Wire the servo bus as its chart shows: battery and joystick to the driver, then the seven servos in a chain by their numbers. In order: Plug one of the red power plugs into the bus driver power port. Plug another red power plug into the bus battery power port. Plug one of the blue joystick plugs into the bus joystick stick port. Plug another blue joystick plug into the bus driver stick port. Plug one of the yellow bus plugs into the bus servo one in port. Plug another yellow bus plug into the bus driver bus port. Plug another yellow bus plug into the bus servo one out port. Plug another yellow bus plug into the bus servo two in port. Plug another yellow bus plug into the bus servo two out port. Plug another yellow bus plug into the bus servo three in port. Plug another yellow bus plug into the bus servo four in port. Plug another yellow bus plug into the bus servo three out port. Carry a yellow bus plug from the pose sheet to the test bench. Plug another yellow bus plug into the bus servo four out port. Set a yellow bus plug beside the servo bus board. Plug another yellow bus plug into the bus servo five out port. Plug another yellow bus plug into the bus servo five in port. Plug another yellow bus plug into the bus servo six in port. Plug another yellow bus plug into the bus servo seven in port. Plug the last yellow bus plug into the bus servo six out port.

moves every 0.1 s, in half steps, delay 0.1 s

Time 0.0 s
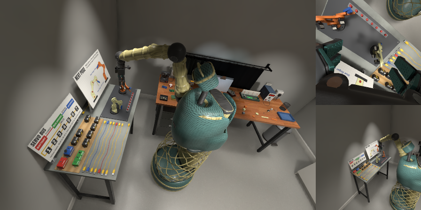C544 R450709528501600500524499403112e545601473

hold
Re503496510
Re509488529
Re513484542
R502498500500500500460e515482544
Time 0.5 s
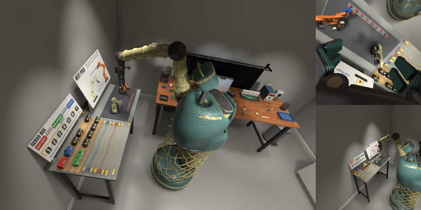C544 R450709528501600500525500403112e545600475

R502498496500498500460e511488531
R501500490500494498460
R501502470503480494460
R504504444505460489460
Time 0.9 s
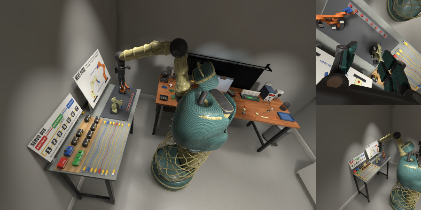C544 R451709526502600500528499404059e547598482

R507518418508440485468
R509538402512426481500
R510560394516422482500e487518450
R508576392518420484500e485524438
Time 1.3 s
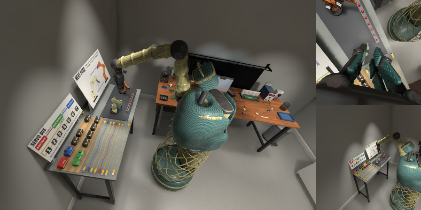C544 R452715509511599511569501427018e548599477

R510584394520420486500e482518466
R509586400521420488500e478510498
R507584422521424494500e473508507
R504586446521428496500e467512506
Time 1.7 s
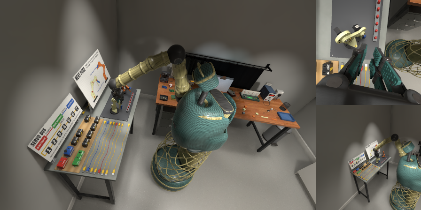C544 R454733487507594533598500479018e544603469

R502584468522444498500e460520496
R501584490522466502500e454532479
R500582500520484504500e447538468
R502580502520494504500e443544465
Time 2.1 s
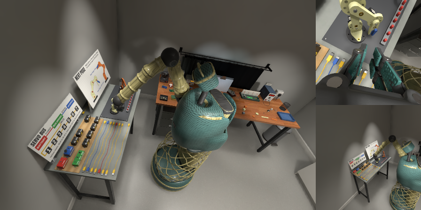C544 R454751481493587549599500514018e535608467

R502564502516500504500e448540480
R502542502508502501500e460526500
R500520502502500500500e477510509
Re489504505
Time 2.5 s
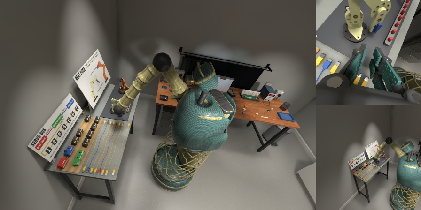C544 R454763482492582556599500515018e524615463

hold
hold
hold
R502494500
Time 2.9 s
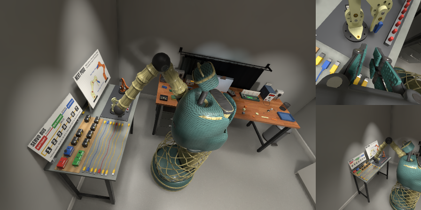C544 R454764482491582556599500515018e523616463

R502480500e500480502
R500462500e498464500
R500450500e500452502
R500448500e504452504
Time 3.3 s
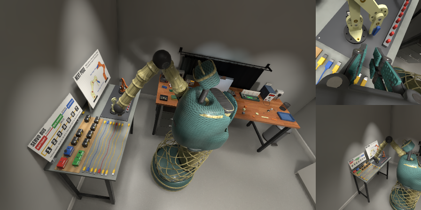C544 R454758482491582556599500515018e523612464

R500452500e504454502
R500458500e500458500
R500468498e494464495
R500482498e493478493
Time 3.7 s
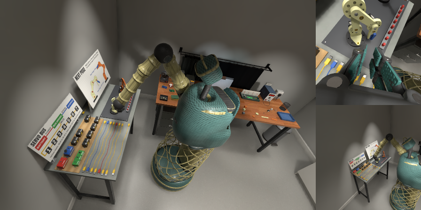C544 R454748482491582556599500515018e524602464

Re496494496
hold
hold
hold
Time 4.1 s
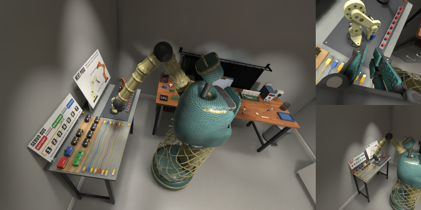C544 R454747482491582556599500515018e523599463

hold
R500500500 B500500503
B500500511
B500500520
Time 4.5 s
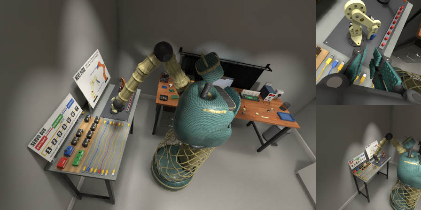C544 R454747481491582556599500516018e523599463

B500500530
R500498496 B500500538
B500500546
R500500498 B500500554
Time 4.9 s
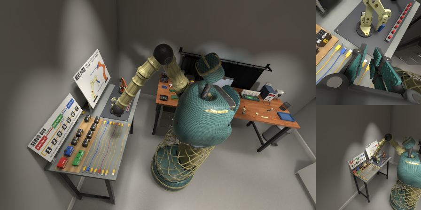C544 R453747464486582555597500525018e523599455

R500500498 B500500561
B500500567
B500500572
R502498498 B500500577
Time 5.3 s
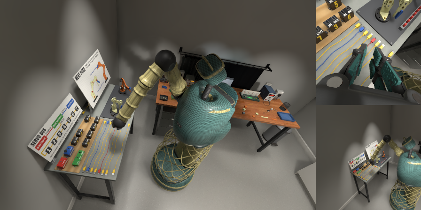C544 R455747433476582551590500543018e525599438

B500500580
B500500582
B500500582
B500500583
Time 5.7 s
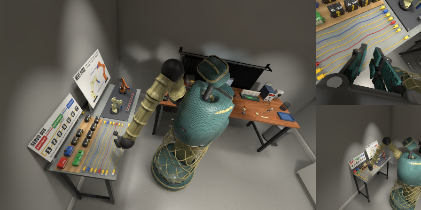C544 R466747394464582544577500563018e533599416

B500500581
B500500580
B500500576
B500500572
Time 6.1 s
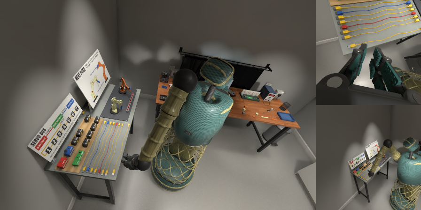C544 R487747359455582534560500580018e546599397

B500500567
B500500562
B500500555
R500500502 B500500547
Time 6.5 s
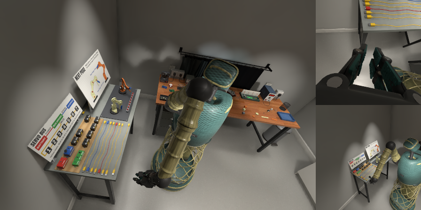C544 R509747335449582525543500590018e561599383

R498500502 B500500538
B500500529
R498500502 B500500521
B500500512
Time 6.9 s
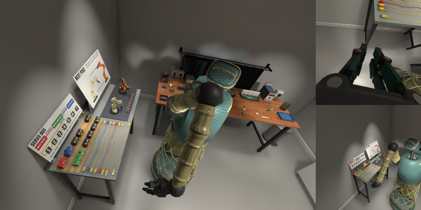C544 R523747324446582519533500594018e571599376

R498500502 B502500504
B509500500
B519500499
B529500499
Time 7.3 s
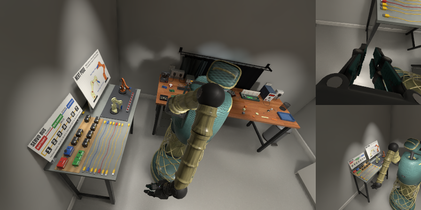C544 R524746321446582518532500595018e572599374

B539500499
B548500499
R500500498 B555500499
B560500500
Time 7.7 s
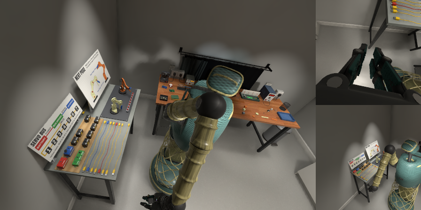C544 R519747303446582518532500595018e568599358

B564500500
B566500500
B566500500
B564500500
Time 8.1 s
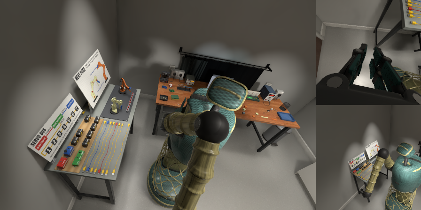C544 R513747276446582518532500595018e562599332

B560500499
B555500499
B547500500
B539500500
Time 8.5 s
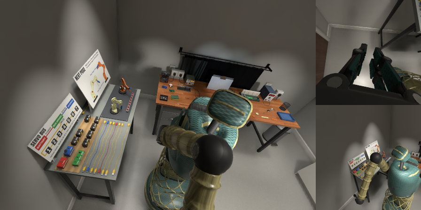C544 R506747252446582519533500595018e555599307

B529500500
B519500500
hold
B501500496
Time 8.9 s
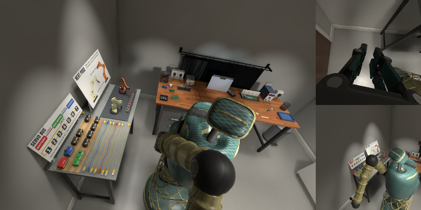C544 R504747241446582519533500595018e552599294

B500500489
B500500481
B499500474
R498500502 B499500466
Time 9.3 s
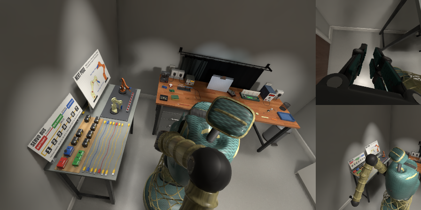C544 R499747245447582521536500593018e550599295

B499500459
B500500452
B500500445
R498502500 B500500439
